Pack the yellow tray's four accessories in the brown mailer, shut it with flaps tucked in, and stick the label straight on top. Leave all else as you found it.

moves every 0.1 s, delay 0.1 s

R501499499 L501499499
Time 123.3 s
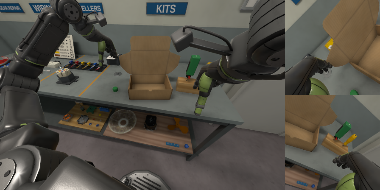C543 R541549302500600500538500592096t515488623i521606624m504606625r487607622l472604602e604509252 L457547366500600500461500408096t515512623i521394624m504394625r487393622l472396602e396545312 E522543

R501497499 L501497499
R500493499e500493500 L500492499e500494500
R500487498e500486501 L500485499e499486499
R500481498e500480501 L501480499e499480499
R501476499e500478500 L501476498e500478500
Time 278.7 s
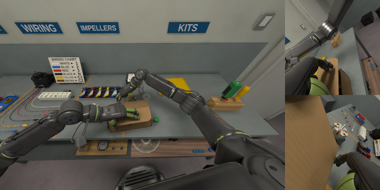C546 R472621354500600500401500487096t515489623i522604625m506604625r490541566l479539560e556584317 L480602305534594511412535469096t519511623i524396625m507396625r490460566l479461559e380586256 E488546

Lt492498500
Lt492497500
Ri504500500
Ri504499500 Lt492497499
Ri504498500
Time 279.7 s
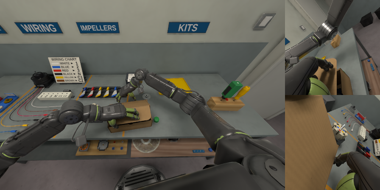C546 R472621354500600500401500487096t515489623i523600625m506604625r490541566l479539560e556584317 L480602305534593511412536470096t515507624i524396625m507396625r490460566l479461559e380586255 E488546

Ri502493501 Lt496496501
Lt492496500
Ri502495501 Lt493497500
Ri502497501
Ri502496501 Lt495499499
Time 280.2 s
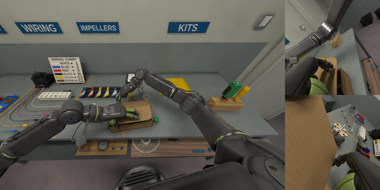C546 R472621354500600500401500487096t515489623i523595627m506604625r490541566l479539560e556584317 L480602305534593511412536470093t515504625i524396625m507396625r490460566l479461559e380586255 E488546

Ri502495501
hold
Lt496499500
hold
Ri502496501
Lt496499500
hold
hold
Ri502497500 Lt497499500
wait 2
Ri502496501 L500503501500506499500
Ri502495501 L499505502501510498500t497499500
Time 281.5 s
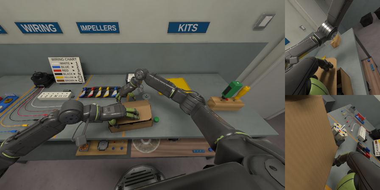C546 R472621354500600500401500487096t515489623i523595626m506604625r490541566l479539560e556584317 L480602305534593511411536471093t515504624i524396625m507396625r490460566l479461559e380586255 E488546

L498507503501512498500
Ri502496501 L499507504501513498500
Ri502496501 L501507505501514500500
L501507506502513501500
Ri502497500 L501506506503512503500
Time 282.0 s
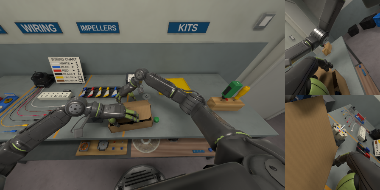C546 R472620354500600500401500487095t515489623i523595627m506604625r490541566l479539560e556584317 L480606307538592504408538494092t517503625i524396625m507396625r490460566l479461559e384588259 E488546

L501506506504510504500
Ri502499500 L501505505502506503500
L501503503500502502500
hold
Ll500501501
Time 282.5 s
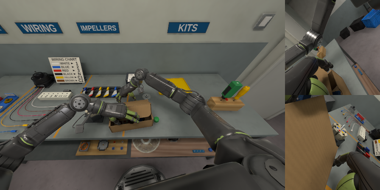C546 R472620354500600500401500488095t515489623i523594627m506604625r490541566l479539560e556584317 L479608308536593506407536503091t517502625i524396625m507396625r490460566l479461559e385589261 E488546

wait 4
Ri503498500 Ll499500500
Ll499499500
hold
Ri503498501
hold
hold
Ll500500501
hold
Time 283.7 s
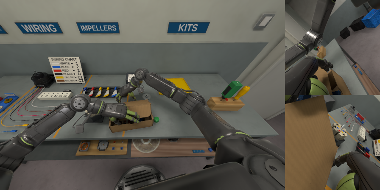C546 R472620354500600500401500488095t515489623i523595627m506604625r490541566l479539560e556584317 L479608308536593506407536503091t516502625i524396625m507396625r490460566l479461560e385589261 E488546

Ri503499500
hold
hold
Ri503500500
hold
Ll499500501
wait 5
Ri504500500 L501501502499500502500
L501501503501499506500
L502500504503497511500
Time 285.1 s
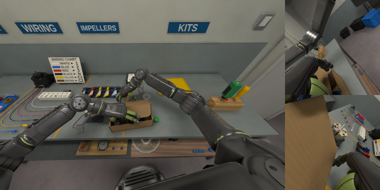C546 R472620354500600500401500488095t515489623i523595627m506604625r490541566l479539560e556584317 L479608309535594507406534503091t516501625i524396625m507396625r490460566l479461560e385588262 E488546

L503500505504495514500
Ri503500500 L502499506504494515500
L501498505502493516500
Ri502500500 L500498505501492516500e508483521
L499497505500492515500e510482522
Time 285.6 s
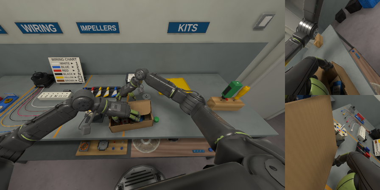C546 R472620354500600500401500488096t515489623i524595627m506604625r490541566l479539560e556584317 L479607311513598516401513496091t515501625i524396625m507396625r490460566l478461560e387582268 E488546

L498496505498492515500
Ri502500500 L498497505498492514500t499501500
L498500504499493512500t501506499m499501501
L499506500501495508500t502507499
L499511498502497504500t502507499
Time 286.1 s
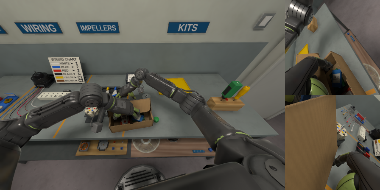C546 R472620354500600500401500487096t515489623i523596627m506604625r490541566l479539560e556584317 L477605313485597518402488482094t513505624i524396625m507395625r490460566l479461560e392575278 E488546

L499510498501499502500
hold
hold
hold
L501503495496499501500
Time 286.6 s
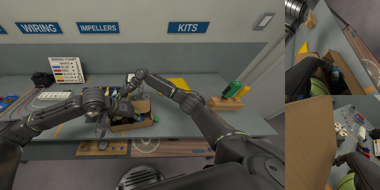C546 R472620354500600500401500487096t515489623i523596627m506604625r490541566l479539560e556584317 L477608312483596522403487481096t515510623i524396625m506396626r490460566l479461560e392576278 E488546

Ri502499500 L504502488494499500500
L505500483492499499500
L505497482492499498500
Ri501500500 L505493482492500498500l501500500
L504490483492500498500m500499499l501500499
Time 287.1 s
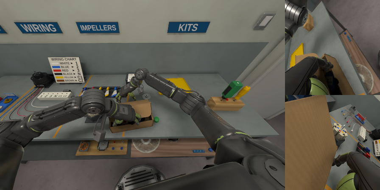C546 R472620353500600500401500487096t515489623i524595627m506604625r490541566l479539560e556584316 L479607303486598510402488482096t515510623i524396625m506396626r490460566l478461560e392576278 E488546

L503486485493500497500
L502484487494500497500
Ri500499500 L501482490495500497500
Ri500498500 L501481493495500498500
L501481499494500499500
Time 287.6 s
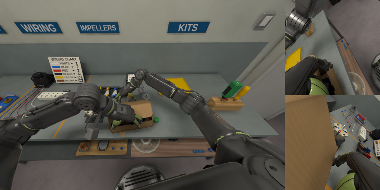C546 R472621353500600500401500487096t515489623i523595626m506604625r490541566l479539560e556584316 L480598297491600499402491483096t515510623i524396625m506395625r490460566l479461560e392573279 E488546

Ri500498501 L501481504495500500500
Ri500498501 L501482506495500500500
Ri500497501 L501485505496500500500
L500491503
hold
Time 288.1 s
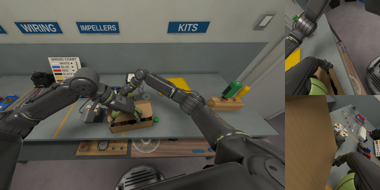C546 R472621353500600500401500487095t515489623i523595627m506604625r490541566l479539560e556584316 L480591300491599492402489484096t515510623i524396625m506395625r490460566l479461560e394569282 E488546

hold
Ri501498500 L501499499
L501499500
L499498505
Ri501499500 L497497510500499501500
L497499512
L497504510500500501500
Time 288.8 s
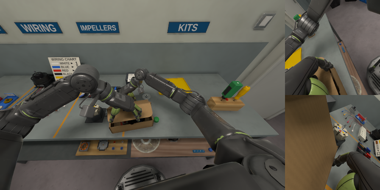C546 R472621353500600500401500487095t515489623i523595627m506604625r490541566l479539560e556584316 L480590303490599491402489483096t515510623i524396625m506395625r490460566l479461560e395568283 E488546

Ri500498501 L498509506500500501500
L499513504
Ri500497501 L500514503
L499514503501500501500m500501501
L499514505502500501500
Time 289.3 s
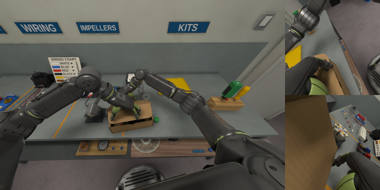C546 R472621353500600500401500487096t515489623i523595627m506604625r490541566l479539560e556584317 L479596306489599492402488484096t515510623i524396625m507395625r490460566l479461560e395571282 E488546

Ri501498500 L499512505503500501500
L500507503
Ri501499500 Lm498501500
Ri501498500
Ri501499500
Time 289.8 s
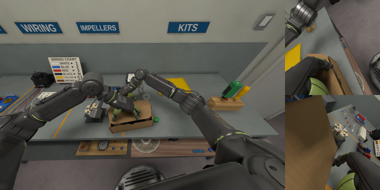C546 R472621353500600500401500487095t515489623i523595627m506604625r490541566l479539560e556584317 L478600308488599494402488484096t515510623i524396625m507395625r490460566l479461560e395573281 E488546

L500500500
L500503502502499500500m498501501
L501506504504499501500
Ri501498501 L501508503506499502500
L501509502507499502500
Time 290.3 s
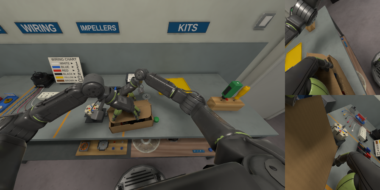C546 R472621353500600500401500487096t515489623i523595627m506604625r490541566l479539560e556584317 L479602310488599499402488482096t515510623i524396625m507397626r490460566l479461560e395574281 E488546

Ri500497501 L500510501508500502500m498500500
L498511501509499503500
L497511501509499504500
Ri502498500 L497510502507499503500m498500499
Rt502500500 L497507503504498502500
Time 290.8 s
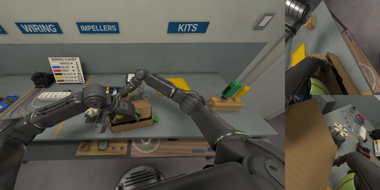C546 R472621354500600500401500487095t513489623i522595627m506604625r490541566l479539560e555584317 L479607310484597516402487482096t515510623i524396625m506396625r490460566l479461560e393576279 E488546

L497504503
Rt503500500i503497501
Rt504500500i503498500
L497503502m498501501r501499500
Ri503497501 L498506503504497500500
Rt504499500i503498501 L499510504509495500500
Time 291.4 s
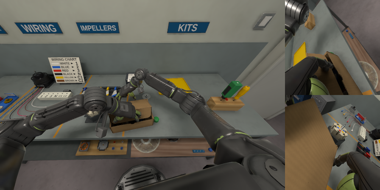C546 R472621354500600500401500487094t513491623i523596626m506604625r490541566l479539560e555584317 L479608311484597521403488481096t515510623i524396625m506396625r490460566l479461560e393577278 E488546

Rt505499500i503497501 L500512503510495499500
L501512503508495497500
L501513502505496496500
Rt506499499 L501514500502497496500m498498500r500500501
Rt507500499 L500513500501497496500
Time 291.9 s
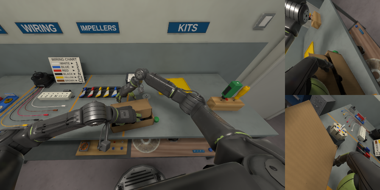C546 R472621354500600500401500487095t513490623i523595627m506604625r490541566l479539560e556584317 L481612311488593534403497476096t515510623i524396625m506398626r490459566l479461559e391582274 E488546

L500512501501497496500m499497499
Rt508501500 L500509502500497497500
Rt510503501i503498500 Lm499497499
Rt509503501
Rt509502501
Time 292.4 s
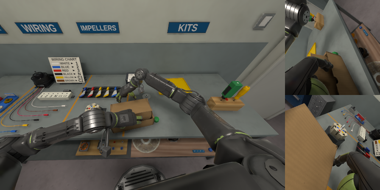C546 R472621354500600500401500487093t514493623i523596626m506604625r490541566l479539560e556584317 L482616310493593537403503475096t515510623i524396625m506396625r490460566l479461559e390586269 E488546

Rt509502501i502496501
Rt509501501i502495502
Rt509501500 Lm499497500
Ri503496500
Rt510501500i503496500
Ri503498500
Ri503499500
Ri503501499 Lm499499500
Ri503502499
Ri503503499
Rt509502500i503504498
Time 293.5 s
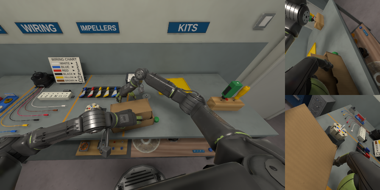C546 R472620354499600500401499486095t515492623i524599626m506604625r490541566l479539560e556584317 L482616309493593537403503475096t515510623i524396625m506395625r490460566l479461559e390586269 E488546

Rt508502500
Ri503505498
hold
Rt506501501i503505498 Lm500499500
Rt506501501i503505498
Ri503506498
Rt506501500 Lm499500500r500499501
Ri504506498
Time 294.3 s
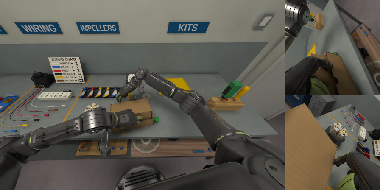C546 R472621354500600500401500487095t514493623i523602626m506604625r490541566l479539560e556584317 L481616310493593537403503475096t515510623i524396625m507395625r490460566l479461559e389586269 E488546

Rt506500500i504506498
Rt506500500
Rt506500500i503506497
Lm498501500
hold
L499501502495498499500
L501501499489497497500
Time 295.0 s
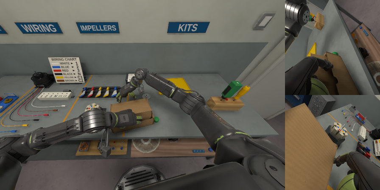C546 R472621354500600500401500487094t513495623i524604625m506604625r490541566l479539560e555584317 L482616309494594535403503474096t515510623i524396625m507395625r490460566l479461559e389586269 E488546

Ri504506498 L503501496485496495500e501496504
L504501495484496493500e500497502
L504503494483497493500
L504504493482498494500m501500500
Ri502505498 L503503493481499496500r499500501
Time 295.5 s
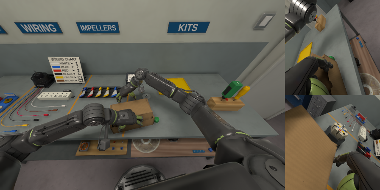C546 R472621354500600500401500487095t514495623i525605625m506604625r490541566l479539560e556584317 L484617305503599511405506469096t515510623i524396625m505396625r490460566l479461559e389585269 E488546

Ri501504498 L503503493481499496500
L502503494481500496500
Ri500502499 L502504493482500496500
Ri499502499 L502504493482500496500r500499500
L502505495482500496500
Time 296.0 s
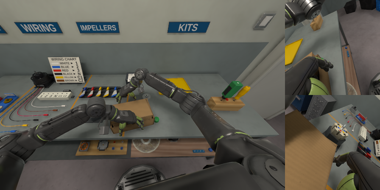C546 R472621353500600500401500486096t515494623i525605624m506604625r490541566l479539560e556584316 L485619300511597476406503467096t515510623i524396625m506396625r489460567l479461560e391587270 E488546

L502507496482500496500
Ri499501500 L501508497482500496500r501500500
Ri499500500 L501507497483500496500
L501506497486500497500
L501504497491500498500
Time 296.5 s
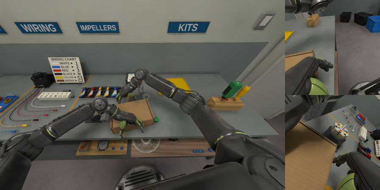C546 R472621353500600500401500486096t516494623i524604625m506604625r490541566l479539560e556584316 L485622299517584449406499467096t515510623i524396625m506396625r490460566l479461559e395591271 E488546

Ll500500501
hold
Lr499500500
hold
hold
hold
Ll500499501
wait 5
